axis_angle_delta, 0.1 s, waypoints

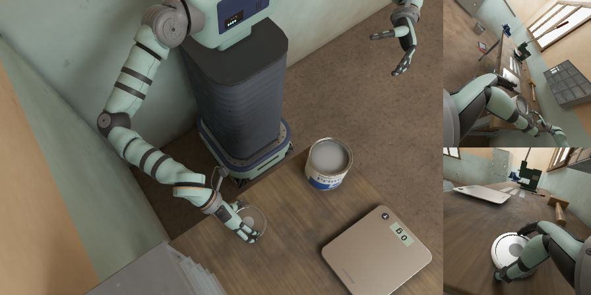R 573 -335 10, 12 51 -85, 99 -15 5, 81, tips 17 -7 103, 17 87 103, 4 96 101. L 492 142 250, 0 -100 5, -94 2 35, 81, tips 13 10 103, 18 -89 104, 3 -89 105. Camera 780 -430 928, -42 15 -90, 55 83 -12

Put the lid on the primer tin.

right position: -2.9 0.7 -0.4; rotation: 0.97 -0.16 -0.21 1.1; thumb: -0.4 -0.3 0.0; index: 0.0 0.0 0.1; middle: -0.1 -0.7 0.4
left position: 0.0 0.0 0.0
